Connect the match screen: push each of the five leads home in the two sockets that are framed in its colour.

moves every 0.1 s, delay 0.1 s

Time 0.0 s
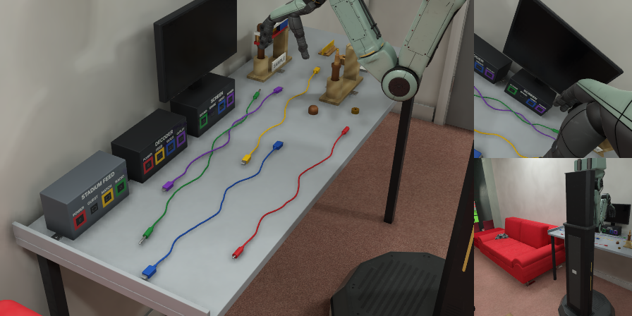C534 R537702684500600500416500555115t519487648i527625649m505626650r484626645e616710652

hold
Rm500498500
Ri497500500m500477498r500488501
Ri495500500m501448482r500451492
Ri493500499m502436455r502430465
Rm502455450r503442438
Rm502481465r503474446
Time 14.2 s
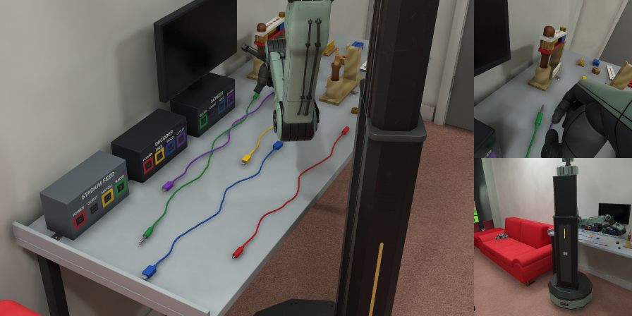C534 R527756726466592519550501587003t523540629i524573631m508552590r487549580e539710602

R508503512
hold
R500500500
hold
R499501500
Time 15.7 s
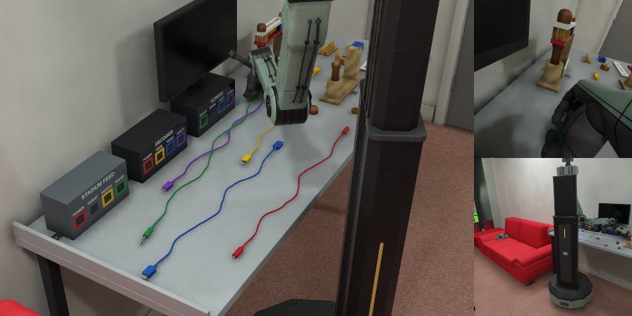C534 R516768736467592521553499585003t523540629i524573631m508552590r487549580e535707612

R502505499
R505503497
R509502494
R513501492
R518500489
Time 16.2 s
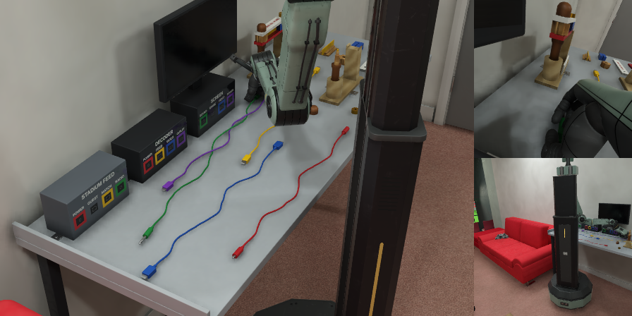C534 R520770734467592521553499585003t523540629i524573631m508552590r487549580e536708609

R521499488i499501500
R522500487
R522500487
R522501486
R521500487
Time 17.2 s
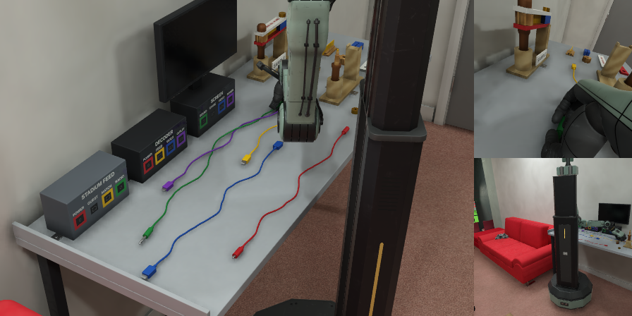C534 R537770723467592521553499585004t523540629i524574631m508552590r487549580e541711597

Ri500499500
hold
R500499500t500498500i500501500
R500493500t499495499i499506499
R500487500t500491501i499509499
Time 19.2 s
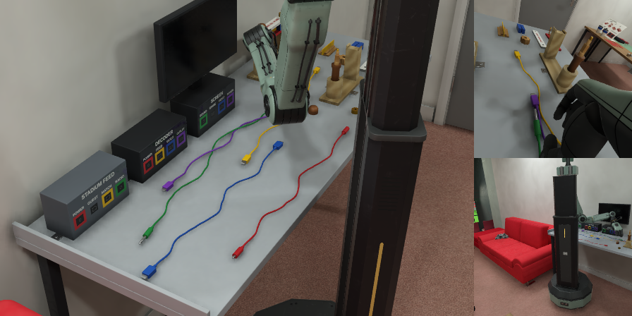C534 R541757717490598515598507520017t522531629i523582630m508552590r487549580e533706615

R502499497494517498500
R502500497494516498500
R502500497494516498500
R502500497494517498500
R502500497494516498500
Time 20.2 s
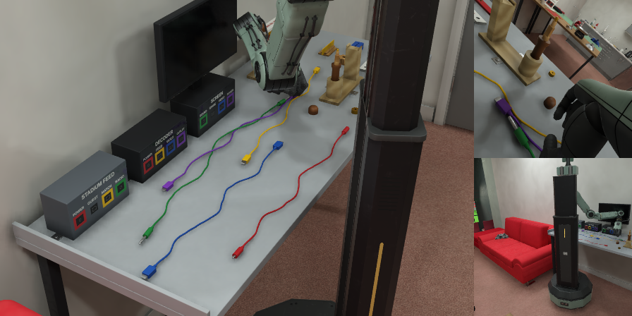C534 R543757714500600500595500469017t522531629i523582630m508552590r487549580e528694635

R497503504500497501500
R494506509500494501500
R493510512500492500500
R493514512500493500500
R494515509501495500500
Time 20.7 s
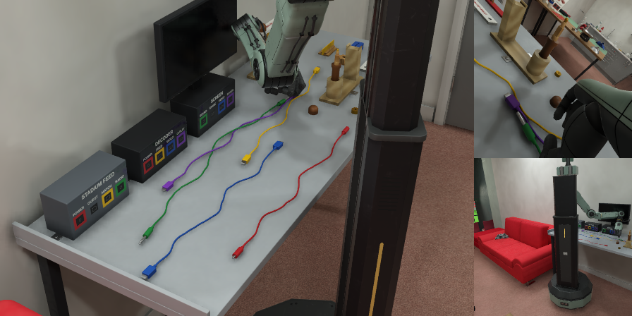C534 R540760718500600499597500478017t522531629i523582630m508552590r487549580e527692637

R497515506501497500500
R499514503
R499511502
R500509501
R500507501
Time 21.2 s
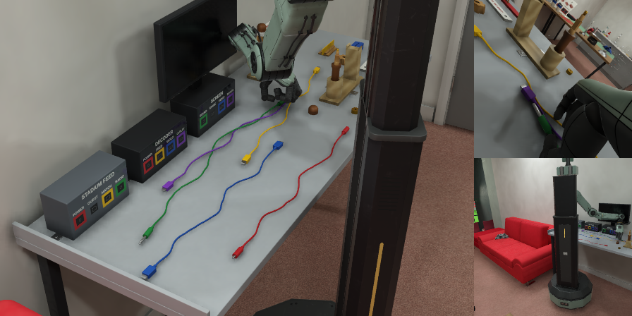C534 R539768720500600500598500481017t522531629i523582630m508552590r487549580e526690640

R500505501
R500503500
R500502500
hold
hold
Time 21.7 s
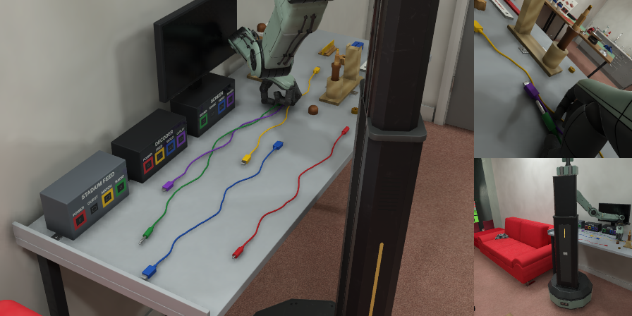C534 R539770721500600500598500481017t522531629i523582630m508552590r487549580e526689641

Rt500503500i500497500
Rt500505500i500495500
hold
Ri501495500
Ri501495500
Rt500501500i501495500
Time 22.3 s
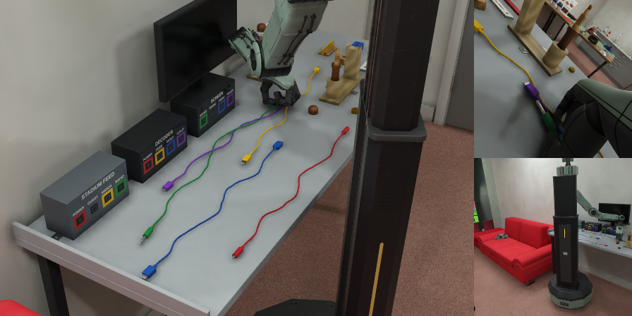C534 R539770721500600500598500481008t522536629i524576630m508552590r487549580e526689641

Rt500502500i500495500
Rt500503500i500495500
Rt500503500i500495500
Rt500503500i501495500
Rt500498500i501495500
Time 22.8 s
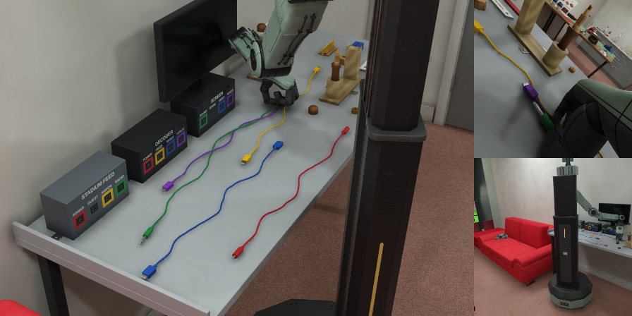C534 R539770721500600500598500481003t522539629i524570631m508552590r487549580e526689641

Ri501494500
Rt500503498i500497498m500500499
Rt501509497i501494496m500500497r500500497
Rt502515494i502490493m500499496
Rt502516493i503486492m500500496r500500496
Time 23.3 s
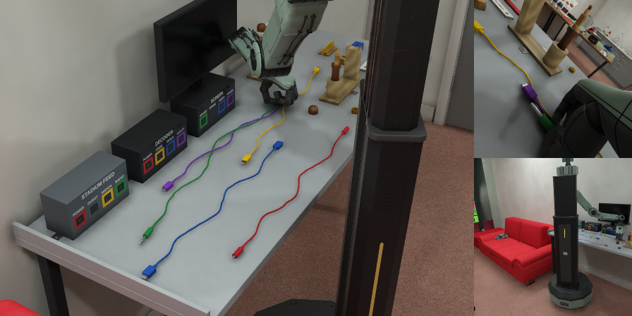C534 R539770721500600500598500481000t522540628i525567631m508552587r487549577e526689641

Rm500500496r500500497
Rm500500496r500500497
Rt502514494m500500496r500500497
Rm500500496r500501497
Rt503515493m500500496r500501497
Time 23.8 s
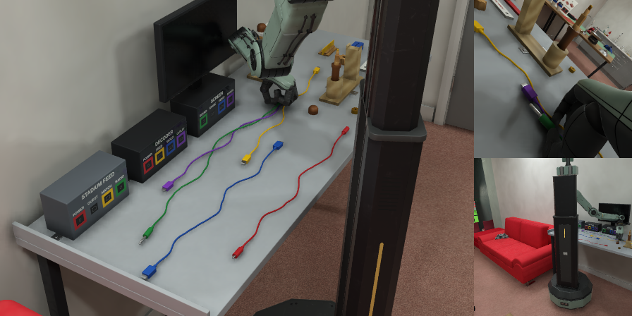C534 R539770721500600500598500481000t521542628i525567631m508552580r487549572e526689641

Ri503485491m500500496r500501497
Rm500501497r500501497
Rr500501497
R500499500m500502499r500501498
R500497500r500501499
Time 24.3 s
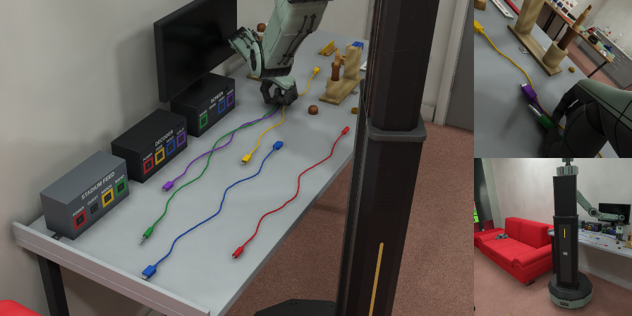C534 R539770721500600500598501481000t521542628i526567631m508553576r486551568e526689641

R500492500500499500500
R500486500501497499500
R499482497502494499500
R496480492503490499500
R492481486504488498500
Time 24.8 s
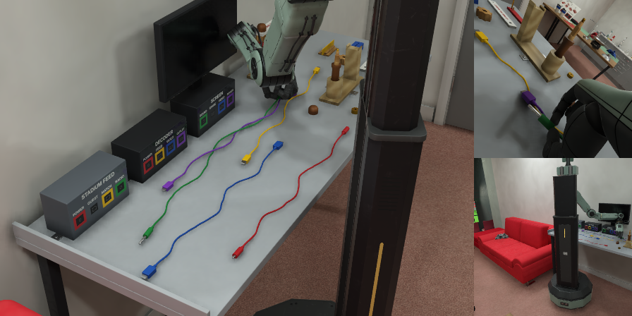C534 R538762719501600503600500491000t521542628i526567631m508554576r486552567e527695633

R487486477504488497500
R484490469504487497500
R479494461504486497500
R476497455505487497500
R474499453505487497500
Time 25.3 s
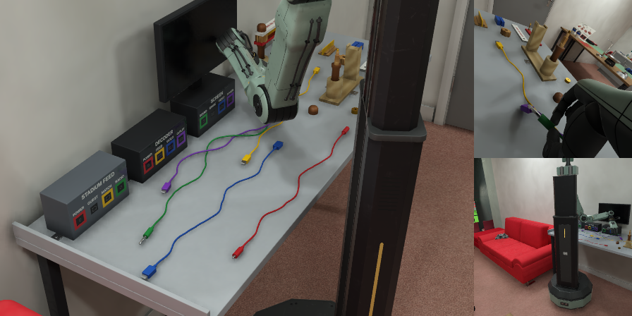C534 R528756702504599512599494515000t521542628i526567631m508554576r486552567e528708606

R474500452504486498500
R474500453504486498500
R474499453504486498500
R474499452504486498500
R475500453504486498500
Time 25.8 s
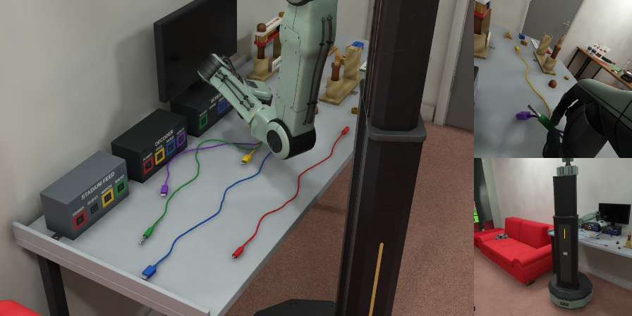C534 R514755676504597522591487540000t521542628i526567631m508554576r486552567e537713580

R475500454504486498500
R475500455504487498500
R477500457503488498500
R477499459503488498500
R476498472502489498500
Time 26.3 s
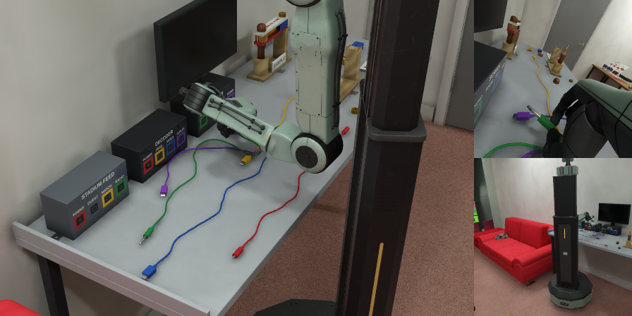C534 R500754653503595532578478559000t521542628i526566630m508554576r486552567e551712570

R474498489502491499500
R475498511501492499500
R480498531501492499500
R494502537503491499500
R509507533504488499500
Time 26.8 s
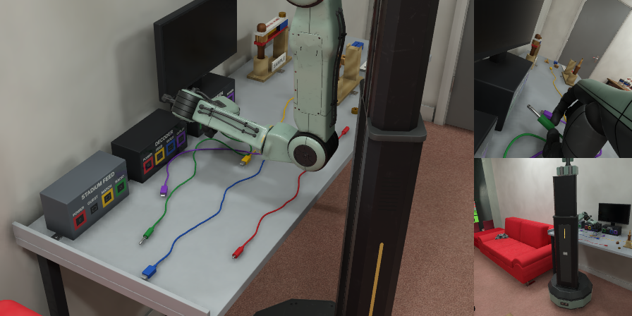C534 R490754661501593536566473570000t521542629i526566630m508554576r486552567e547713572

R520512524505486498500
R525515515505487498500
R518517509504490499500
R507517506503494500500
R498514506502497500500
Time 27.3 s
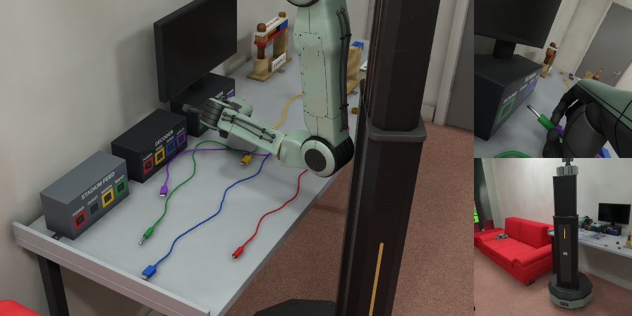C534 R499761670495591541550467580000t521542629i526566630m508554576r486552567e554712564

R494510505
R495505503
R498501501
hold
R500500500t502513494i501489494
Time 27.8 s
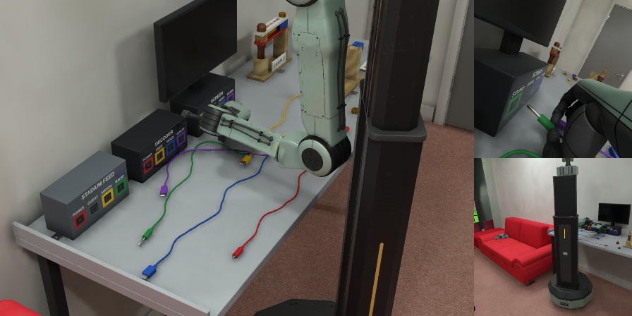C534 R497764671495591541549466580000t521542629i526566630m508554576r486552567e553712565

Rt502508497i500493497m500500499r500501499
Rt502507497
R499499500499500498500
R497496501496499491500t502508496
R495493503493499486500
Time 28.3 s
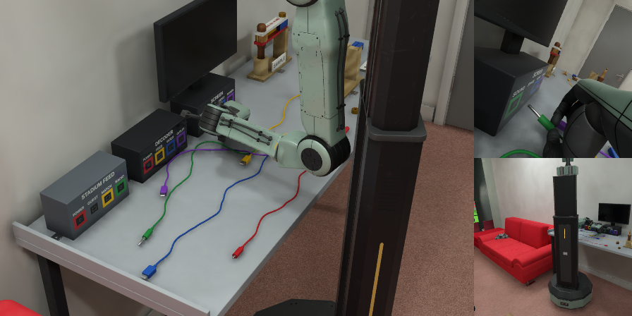C534 R497764671500592539547465581000t521541629i525566631m508554575r486552567e551712567

R494492504491499484500t502509496i501492496r500499501
R493492504492498485500t503510496i502491496m500500501
R493495503495498490500
R494498503497500495500
R495499503
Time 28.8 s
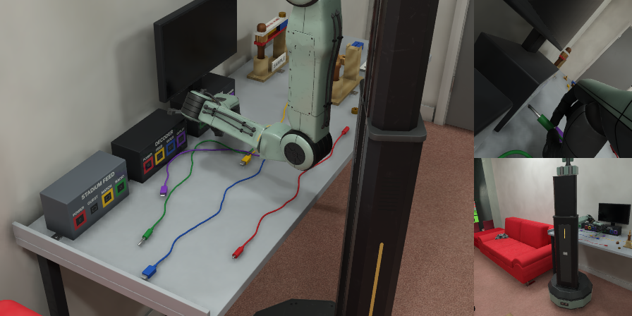C534 R494760673520594528538466586000t521541629i526565631m508554576r486552567e542713575

R495499503
R495500503t502511495i501491495
R494499504t503513494i501489494
Rt504514493i502488493
R495500503500499500500t505516492i503486492
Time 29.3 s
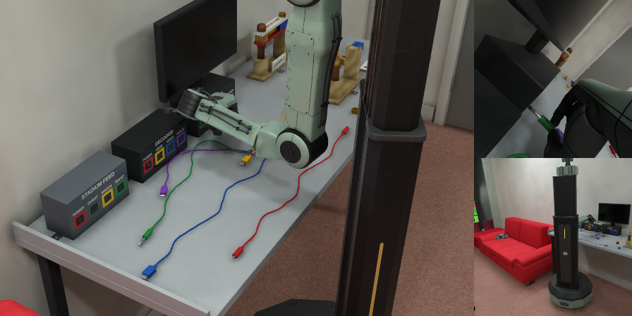C534 R493760673521594528538466586000t519541629i525565631m508554576r486552567e541713576

Rt505517491i503485491
Rt505518491
hold
R498499501
R500499499
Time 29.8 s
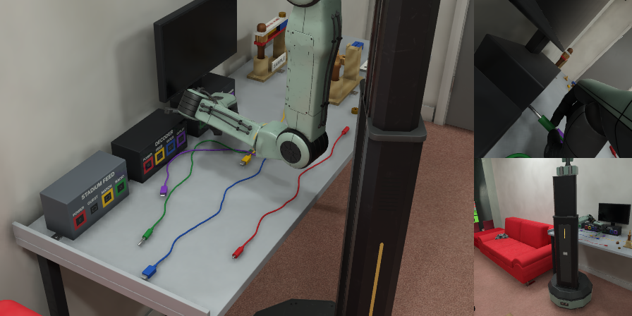C534 R493760673520594528537466587000t520542629i525565631m508554576r486552567e541713576

R502500498
R504501497501501502500t504517491
R506503497503501506500t503513494i502489494m500500499
R507505497506501510500t503509496i502492496r500501499
R506505496507502512500
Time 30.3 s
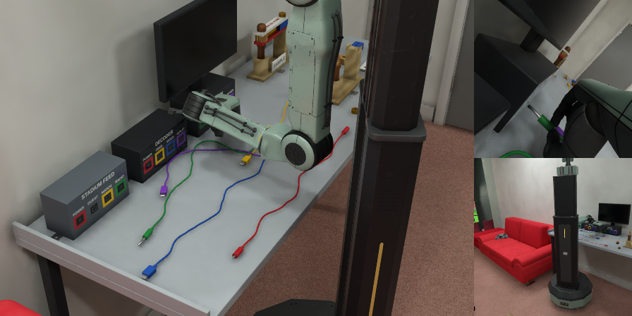C534 R495762672513594532541466584000t521541630i525565631m508554575r486552567e546713572

R505506496506502512500
R505506497506501512500i501492496
R504505498506501511500
R503503498504501506500
hold
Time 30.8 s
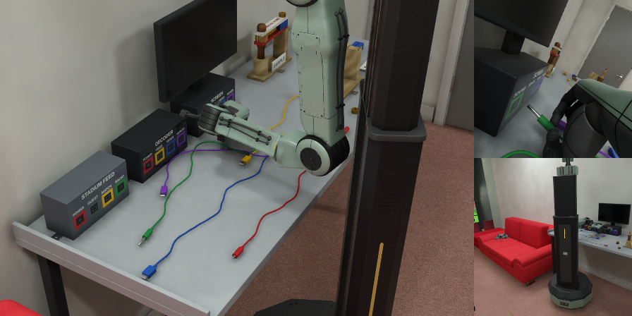C534 R497764671496591542550466580000t521541630i525565631m508554575r486552567e552712566

hold
R497497502496499494500
R496494503493498488500
R495493504493498486500t502510495i501491495m500500501r500499501
R495494504493498487500
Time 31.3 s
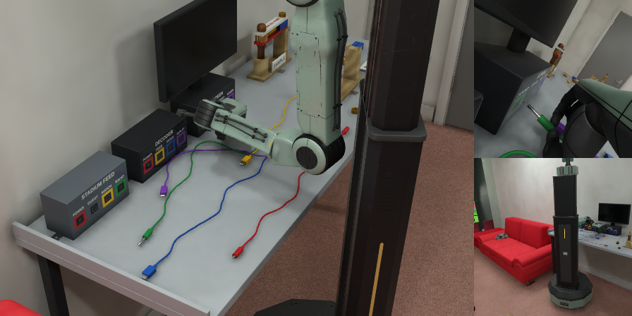C534 R496762672508593535543465583000t521541630i525565631m508554575r486552567e548713570

R495494504493499488500
R495495503494499490500
R495497503i501492496
R495499503499500498500
R496500503
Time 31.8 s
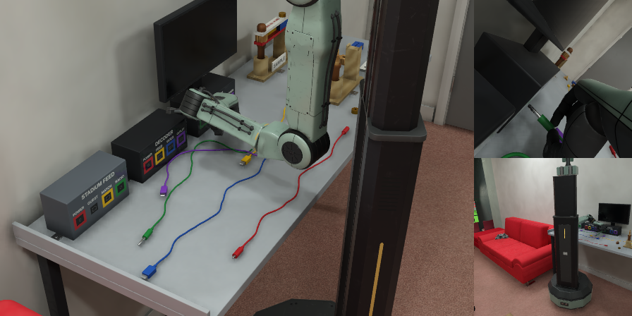C534 R494760673521594527537467587000t521541630i525565631m508554576r486552567e541713575

R495500503
R495500503i502491495
R494499503t504512494i502490494
R494499503t504514493i502488493
Rt505515492i503487492
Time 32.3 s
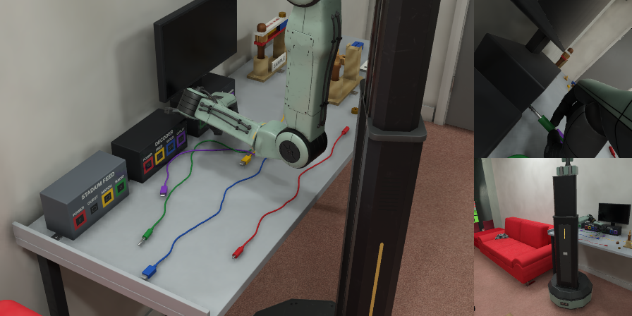C534 R493760674522594527537467587000t519541630i525565631m508554576r486552567e540713576

Rt505517491i503486491
Rt505518491i503484491
hold
R497500502
R499500500
R501500498
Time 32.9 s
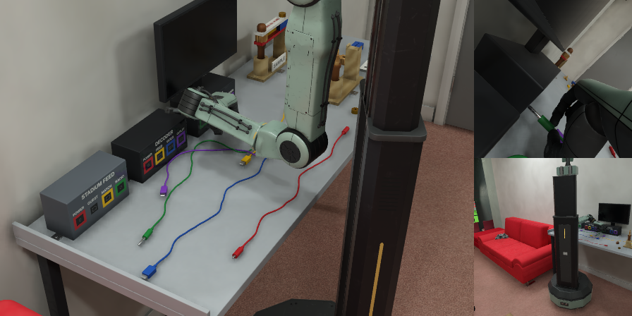C534 R494760674521594527537467587000t520542630i526565632m508554576r486552567e541713576

R503500497500499501500
R505502497503500506500t504517491i502486491
R506504496506501510500t504513494i501490494m500500499r500501499
R506506496506502512500t503510495i501492495
R505506496507502513500
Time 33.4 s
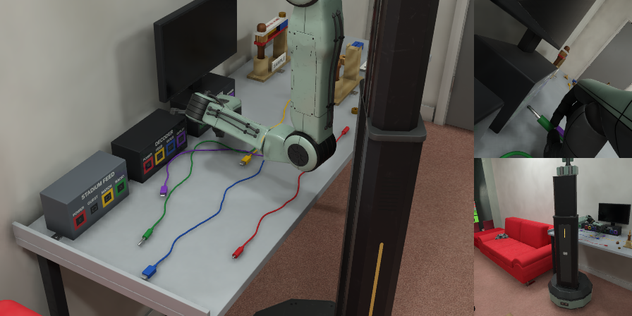C534 R495762672509594533542466584000t520541630i525565631m508554575r486552567e547713571

R505506497507502512500i501492496
R505506497506501511500r500499501
R503503498504501507500
hold
hold
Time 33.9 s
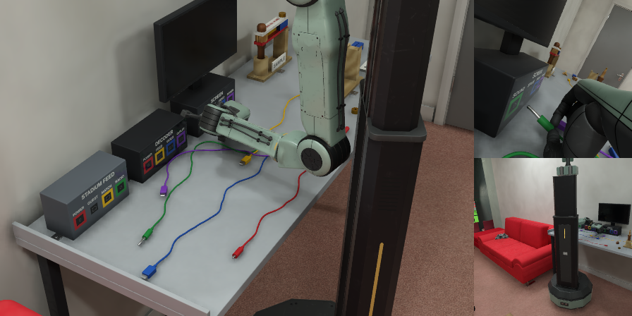C534 R497764671496591542550466580000t520541630i525565631m508554575r486551567e552712566

hold
R497496500496499493500
R495491501493498486500
R493490502491498484500t503511495i502491495m500500501
R493492502491498485500
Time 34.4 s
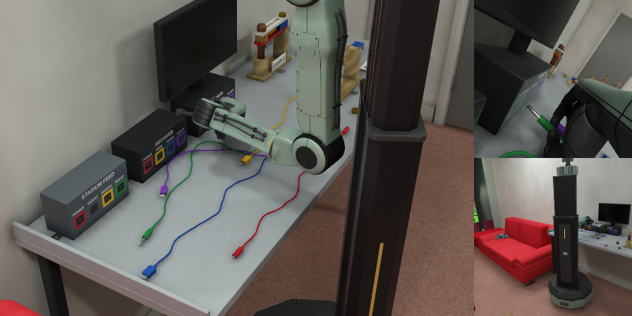C534 R495761671510594533542466584000t520541630i525565631m508554575r486551567e547713571

R492494503494498490500
R493496503497499495500
R495498503
R495500503
R495500503
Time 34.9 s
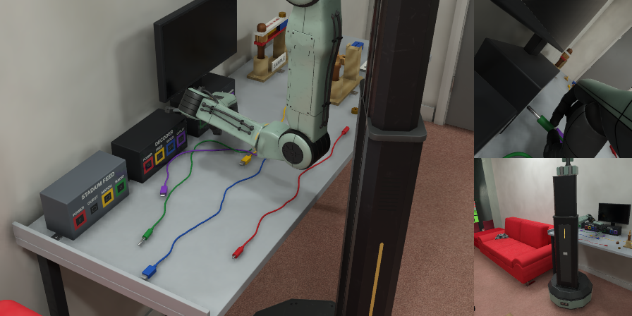C534 R493760672519594528537467587000t519541630i525565631m508554576r486551567e542713575

R494499504t504513494i502489494
R494499504t505515493i502488493
Rt505516492i502487492
Rt504517491i500486491
R500500500t504513493i501490494m500500499
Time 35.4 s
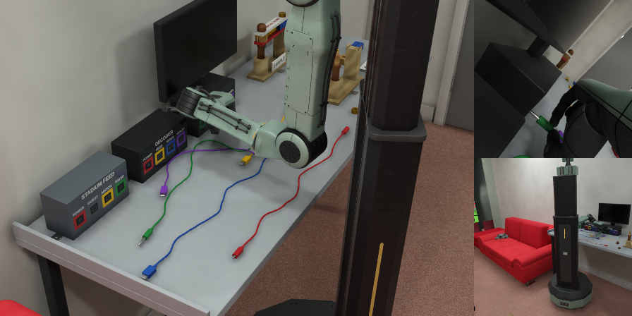C534 R491760674519594528537467587000t520542630i525565631m508554576r486551567e540713576

Rt503510495i501492496
hold
Ri501492496
R499500501t504515492i503488493m500500501
R497500503t504516491i503487492
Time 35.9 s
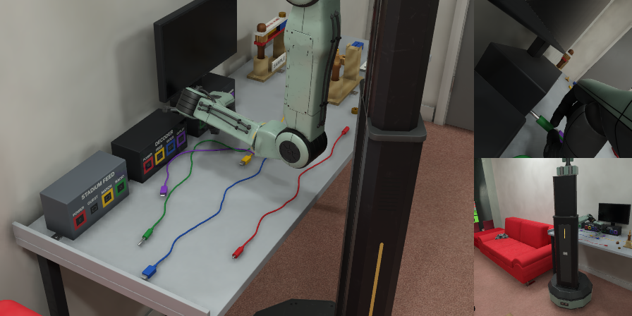C534 R491760674519594528537467587000t520542630i525565631m508554575r486551567e540713576

R495500504
R494500504t505519489i504484490
R493500504t506522487i504482488
R492499505500501500500t506524485i504480486
R490499506t507527483i505477484
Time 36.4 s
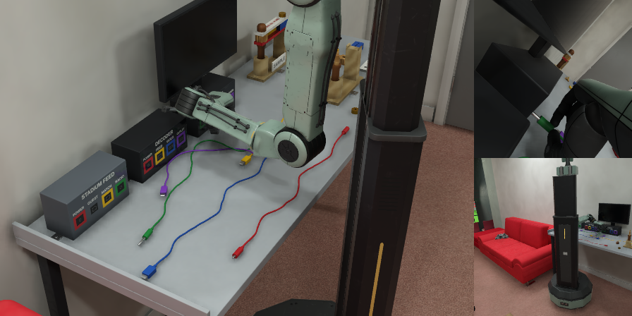C534 R491760674520594527538467586000t518542630i525564631m508554576r486551567e539713577

R489499506501501501500t508529481i506475482
R489499507501502501500t509530480i506474480
R492500506
R492499506500501500500
R491499507500501500500
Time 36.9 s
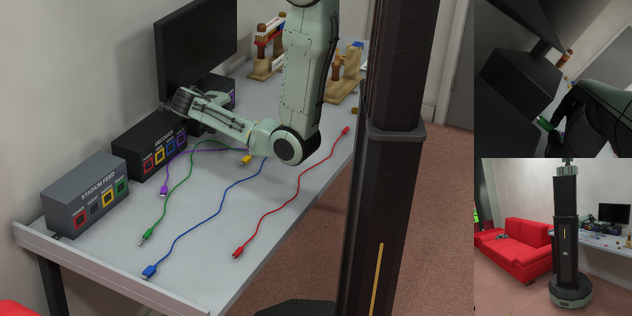C534 R489760675520594528540466585000t518542630i525564631m508554576r486551567e536713579

R489499508500501500500
R488499509500501500500
R487499509500501501500
R489499508
R491499507500501500500
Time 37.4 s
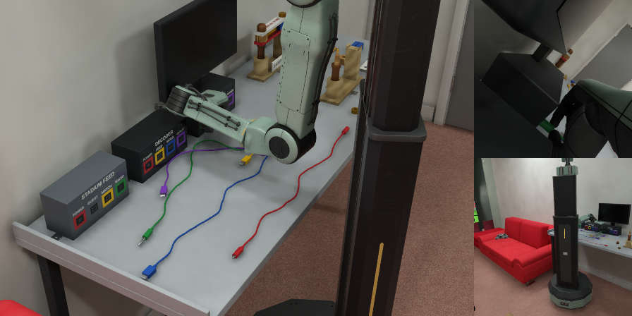C534 R487760676521594527543467584000t518542630i525564631m508554576r486551567e534713581

R491499508500501500500
R490498509500501500500
R489499509500501501500
R489499509500501501500
hold
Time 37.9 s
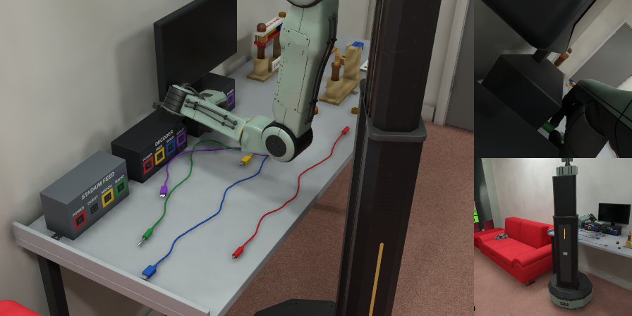C534 R486760676522594526545467583000t517542630i525563631m508554576r486551567e532713583

hold
R491498508t509528482i505478483m500499501r500500501
R492498507t507515491i502491491m500501504r500498505
R494498505t505499497i499508498m500497508r500497509
R497498503t505493499i498515499m500499507r500500508
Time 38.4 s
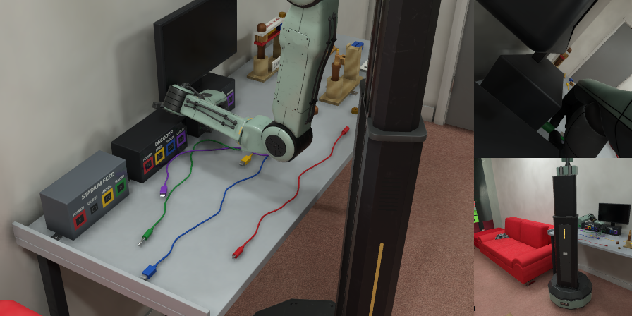C534 R486760676521594526545467583000t516541629i525565629m508553580r487549573e532713582

R499498501t507493500i498516501r500499507
R502498499t507495499i499509501m500500503
R505496498500500503500t503498499i500502500m500500506
R505493497500500508500t500501500i500499500
R506490496500500512500t498501500
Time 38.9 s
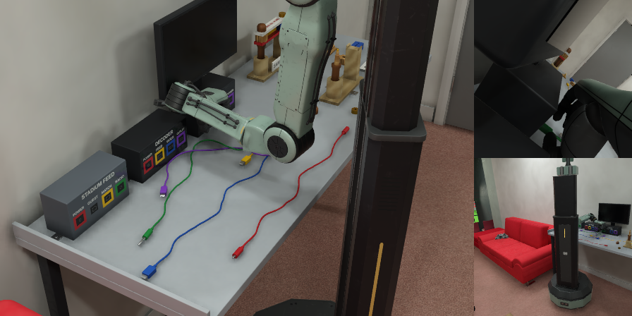C534 R487757676516595526546469583013t524533628i523579630m508552589r487548579e535713580

R507489496499499515500
R507488496499499518500
R508487496500499518500
R509487496500499518500
R508487496500499517500
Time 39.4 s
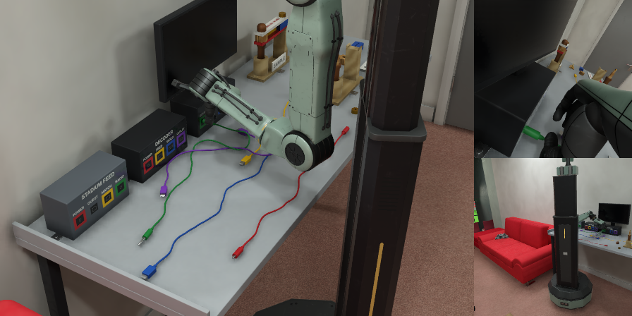C534 R489751674484595525552487584012t522534628i523579630m508552590r487548579e546713570

R502482498500497514500
R495475501499494510500
R490469503499492505500
R488466503499489502500
R494471498498486500500
